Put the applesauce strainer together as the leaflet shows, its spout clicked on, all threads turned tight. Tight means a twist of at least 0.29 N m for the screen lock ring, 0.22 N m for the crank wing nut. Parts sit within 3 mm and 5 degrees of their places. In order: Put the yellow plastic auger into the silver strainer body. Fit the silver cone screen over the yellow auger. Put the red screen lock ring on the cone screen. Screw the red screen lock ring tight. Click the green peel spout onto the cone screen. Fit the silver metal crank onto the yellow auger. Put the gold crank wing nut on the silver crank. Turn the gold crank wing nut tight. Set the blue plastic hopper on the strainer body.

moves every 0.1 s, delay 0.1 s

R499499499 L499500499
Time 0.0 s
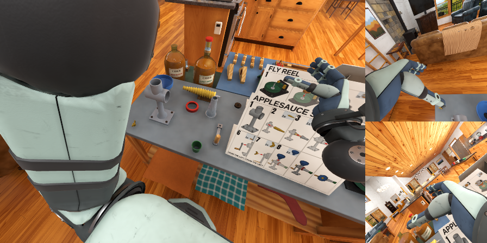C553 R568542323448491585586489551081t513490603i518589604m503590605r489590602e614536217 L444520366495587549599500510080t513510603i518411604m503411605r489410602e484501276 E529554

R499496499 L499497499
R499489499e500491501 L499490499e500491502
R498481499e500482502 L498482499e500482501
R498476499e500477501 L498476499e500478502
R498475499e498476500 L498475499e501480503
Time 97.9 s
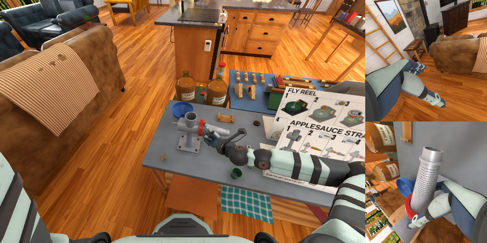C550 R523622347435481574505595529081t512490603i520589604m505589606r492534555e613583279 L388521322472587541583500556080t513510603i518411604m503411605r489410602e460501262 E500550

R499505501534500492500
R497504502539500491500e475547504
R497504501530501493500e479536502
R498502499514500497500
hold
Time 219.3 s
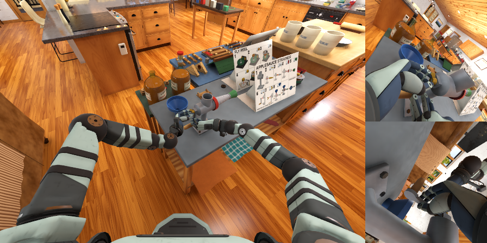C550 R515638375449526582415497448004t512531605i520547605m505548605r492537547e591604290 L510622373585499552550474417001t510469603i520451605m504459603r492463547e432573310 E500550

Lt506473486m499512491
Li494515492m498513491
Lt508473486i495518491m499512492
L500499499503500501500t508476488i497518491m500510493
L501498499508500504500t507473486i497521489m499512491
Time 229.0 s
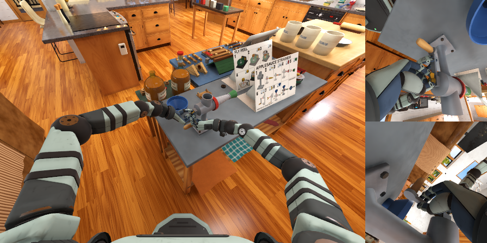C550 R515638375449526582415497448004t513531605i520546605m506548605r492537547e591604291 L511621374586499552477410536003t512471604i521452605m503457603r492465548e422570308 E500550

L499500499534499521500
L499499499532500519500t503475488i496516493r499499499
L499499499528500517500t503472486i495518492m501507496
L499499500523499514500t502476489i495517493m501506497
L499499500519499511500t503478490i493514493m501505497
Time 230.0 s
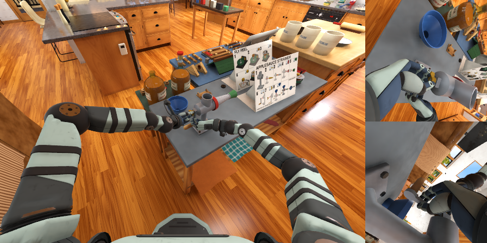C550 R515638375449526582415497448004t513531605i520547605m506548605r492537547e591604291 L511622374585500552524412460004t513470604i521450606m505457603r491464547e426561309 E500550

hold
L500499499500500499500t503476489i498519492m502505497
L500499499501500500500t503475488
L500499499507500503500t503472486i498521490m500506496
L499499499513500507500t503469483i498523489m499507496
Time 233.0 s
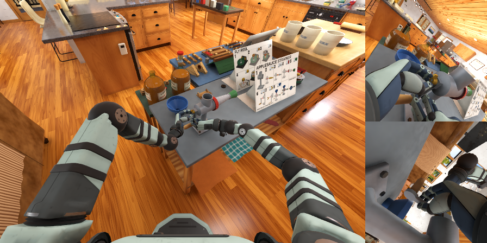C550 R515638375449526582415497448004t513531605i520547605m506548605r492537547e591603290 L510622374586500551551489415000t508467603i521453605m507456604r491464547e451563311 E500550

hold
L500497499507500504500
L500498499515500509500
L500498499518500511500t514470482i495521488m497512493
L500498499517501510500
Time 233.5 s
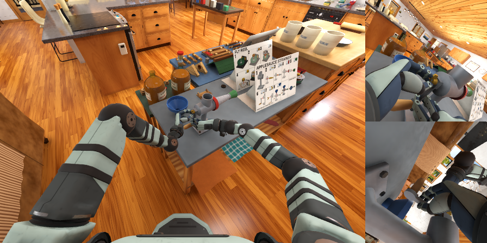C550 R515638375449526582415497448004t513531605i520547605m506548605r492537547e592604290 L511622374585500552552504415000t508467603i521453605m507457604r491464547e457564310 E500550

L501498499511501506500
Lt515469482m499510495
hold
Rt504519492i497488494m499494497
L501498499501500501500
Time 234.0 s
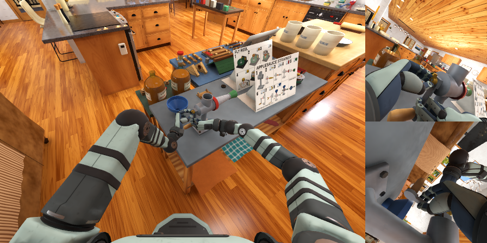C550 R515638375449526582415497448004t513531605i520547605m506548605r492537547e592604290 L511622374586499551550523416001t509468603i519452605m506458604r491464547e465568309 E500550

L500498499505500503500
L500498499510500506500
L500497499512500507500
L500497499511500507500
L501497499507500504500t514468481i496523488m498509494
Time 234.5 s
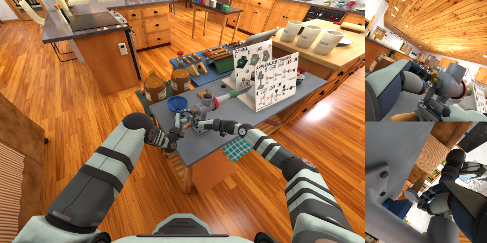C550 R515638375449526582415497448004t513531605i519547605m505548605r492537547e591604290 L510622374586500551548536420001t510468603i519452605m506458604r491464547e469570308 E500550

hold
hold
L501498499498500499500t512475488i497518491m499506496
L501498499495500497500t504491497i499506498m500502499
L500498498493500496500t500501500i501500500m501500500
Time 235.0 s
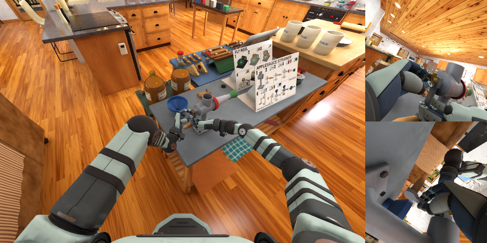C550 R515638375449526582415497448004t513531605i519547605m505548605r492537547e592603290 L511622374586500551547542422001t510469603i519452605m504458604r491464547e470571307 E500550

L500498499493500496500i501499500m501499500
L500499499492500496500t502500500
L500499498491500495500t503500500i500499500m500499500
L496499497489500493500t504503500i500497500m500497500
L492499494486500492500t505507501i500493500m500490500r500501502
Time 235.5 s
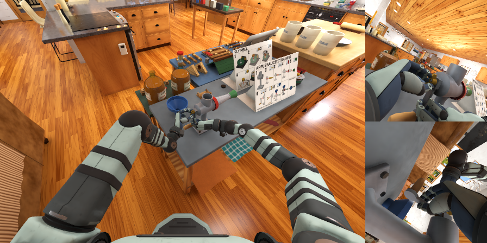C550 R515638375449526582415497448004t513531605i519547605m505548605r492537547e591604290 L510622374586500551549527417005t507471603i519450605m505456604r491464547e466568309 E500550

L489500492481499489500t506510501i500491500m500484500r501502505
Rt503518493i498488495 L488500492476500486500t504509500m500486500r501502506
L492499494469500481500t501503500i500497500m500494501r500501505
L497497496463500477500m500500501r500500504e431492498
L498495497460501475500e440495493
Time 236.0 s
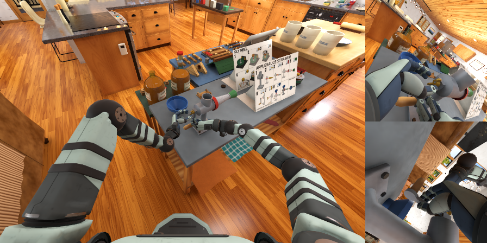C550 R515639375449526582415497448004t513531605i519547605m505548605r492537547e591604291 L506622372585500552551480416028t513481604i520441605m505440605r492466553e445561311 E500550

L499496496459501475500e454496491
L499498497459501475500e469497492
L499499498459500476500
L499499499458500476500
L499500499458501475500
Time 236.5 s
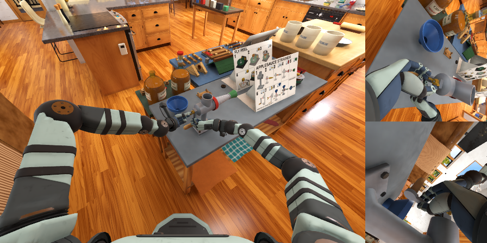C550 R515638375449526582415497448004t513531605i519547605m505548605r492537547e591604291 L506620371585498552523412459026t513480604i520441605m505441605r492466555e422558307 E500550

L500500498459501475500
L500500498459501476500
L500500498459501476500
L500499498461501476500
L501499499468501481500
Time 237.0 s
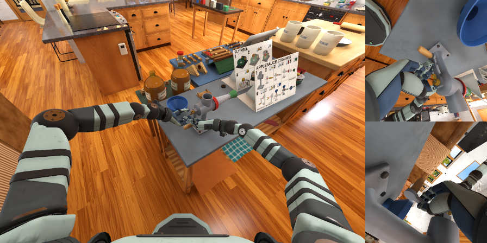C550 R515638375449526582415497448004t513531605i519547605m505548605r492537547e591604291 L506621371585499552478409534026t513480604i520441605m505441605r492466555e417566306 E500550

L502499500478501486500
L503499499489501493500
hold
L500499498500500499500
hold
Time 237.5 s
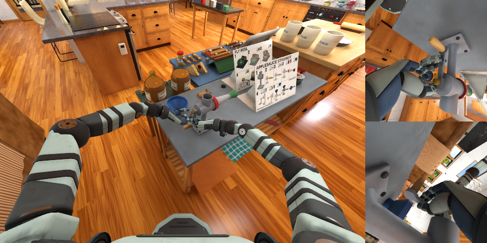C550 R515638375449526582415497448004t513531605i519547605m505548605r492537547e591604290 L507621371586500551462433564026t513480604i520441605m505441605r492466555e419575306 E500550

L499499499500500500500
Rt502518493
L500499499t500499500i500502500m500502500
L503501501499500499500t500498500
L506502504497500498500t501490498i500505499m500505498r500500499
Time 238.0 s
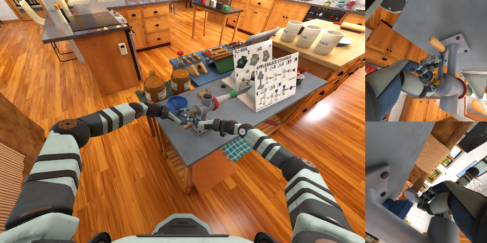C550 R515638375449526582415497448004t513531605i519547605m505548605r492537547e591604290 L507621371586499551462433564026t513480604i520442605m505442605r492466555e419575306 E500550

L508501505t500499500i500501500m500501500r500500501
L508499504t500495499i500503499m500503499r500501500
Lt499503501i500499500m500498501r500500501
L501499499
hold
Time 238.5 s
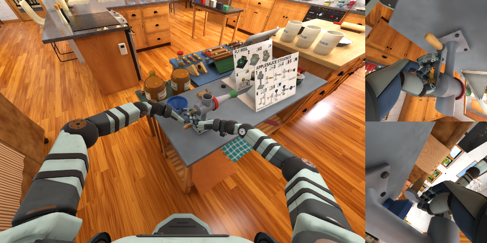C550 R515638375449526582415497448004t513531605i519547605m505548605r492537547e591604290 L510621374586499551461436565017t513475604i520445605m505445605r492466555e424577308 E500550

hold
Lt500497500i500502500m500504500
Lt500495500i500504500m500505500
Lm500505500
Lt500496500i500504500m500505500
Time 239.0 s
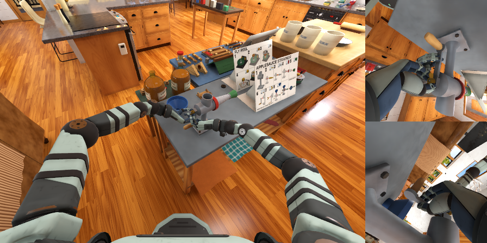C550 R515638375449526582415497448004t513531605i519547605m505548605r492537547e591604290 L511621374586499551460436565014t513474604i520447605m505447605r492466556e424577308 E500550

Lt500496500i500504500m500505500
Lt500501500i500504500
Lt500494498i500502499m500503498
Lt502480492i499507497m499509495r500500498
Lt504469485i498513494m499514492
Lt504469484i498514494m499516491r500500497
Lt503473486m500515492
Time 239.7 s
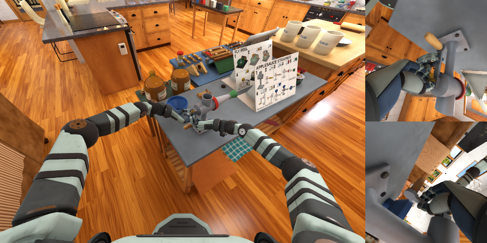C550 R515638375449526582415497448004t513531605i519547605m505548605r492537547e591604290 L511621374586499551460436565007t513470604i520450605m504451605r492466554e424577308 E500550

Lt503471485i497515494m499516491r500500498
Rt501518493 Lt503469483i496515493m498517490r500500498
Lr500500498
Lr500500498
L499500499503499502500
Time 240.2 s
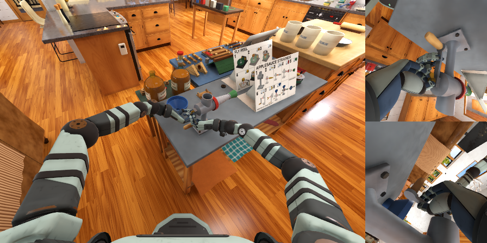C550 R515639375449526582415497448004t512531605i519547605m505548605r492537547e591604291 L511621374586499551461436566005t513469604i521451605m504453605r492466551e424577308 E500550

L499500499509499506500i496516493m501515492r500500498
L499500499515500509500
L499500499518500511500
L499500499520500512500i498517492m501513492r500499499
L499500499520500512500t501473486i499516493m502511493
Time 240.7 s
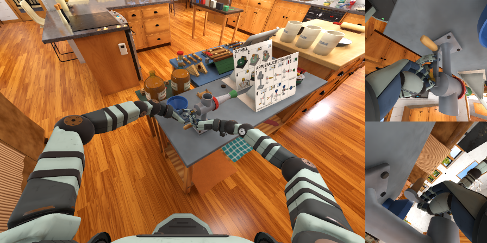C550 R515638375449526582415497448004t512531605i519547605m505548605r492537547e591604291 L511621374586499551469420552004t515469604i519450605m503454604r492466548e423572308 E500550

L498501500520499512500t500470483i498518492m500512493r500499499
L497502503520499512500t496469483m497511494r500499499
L496501503519499512500i493516493m497510494
L497501502517499511500
L497501501512499508500
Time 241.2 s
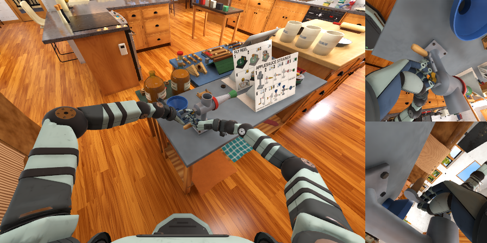C550 R515638376449526582415497448004t512531605i519547605m505548605r492537547e591604291 L511621374586499551488402519002t513469603i524452604m505456603r492464547e423563308 E500550

L497501502506499504500i496519491m498507495
hold
hold
hold
L498500500506500504500
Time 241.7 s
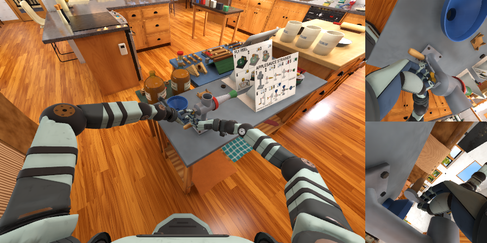C550 R515638376449526582415497448004t512531605i519547605m505548605r492537547e591604291 L511621374586500551495400507003t512469603i517449605m503457603r492464547e423561308 E500550

L498501500512500507500
L498501500515500509500
L498501500517500510500
L498501500516499510500t501471484i499521490m501506497
L498501500514499509500
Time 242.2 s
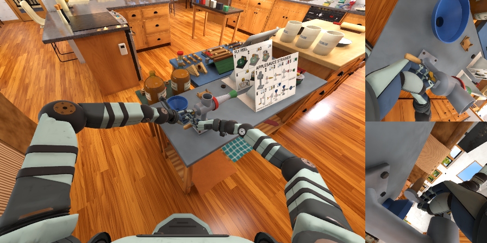C550 R515638376449526582415497448004t512531605i519547605m505548605r492537547e591604291 L511621374586500551507401487002t514468603i518448605m503458602r492464547e425559308 E500550

L498501500509500506500m501504498
hold
Lt497471484i500522490m501502499
hold
L498501501501499500500
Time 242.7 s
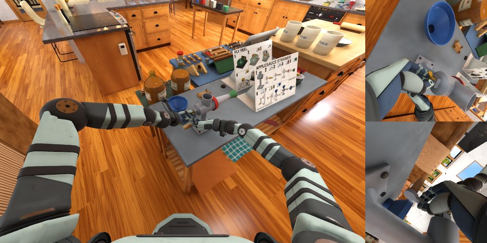C550 R515638376449526582415497448004t512531605i519547605m505548605r492537547e591604291 L511621374586500551516405474002t516468603i517448605m504459602r492464547e426557308 E500550

L498500502507499504500
L497500502513500508500t496471483m501502499
L498500502517500510500
L497500502520499512500
L497499502520499511500t498472484m500500501
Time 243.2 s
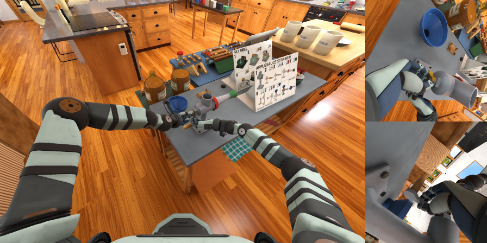C550 R515638376449526582415497448004t512531605i519547605m505548605r492537547e591604291 L511621374586501551524412459001t513468603i520448605m505459602r492464547e428557309 E500550

L497499503517499510500
L497498503510499506500
hold
L497498502502500500500
hold
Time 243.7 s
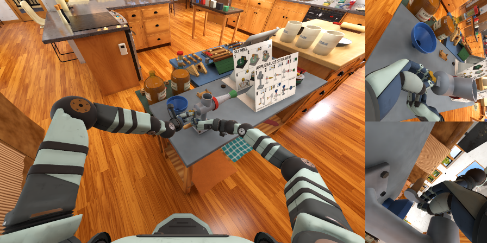C550 R515638376449526582415497448004t512531605i519547605m505548605r492537547e591604291 L511621373586502551536427442002t513468603i520448605m505459603r492464547e432557310 E500550

hold
L498498503508499504500
L498498503515499508500
L497498502517499509500i497522489m500498501
L497498502516499509500
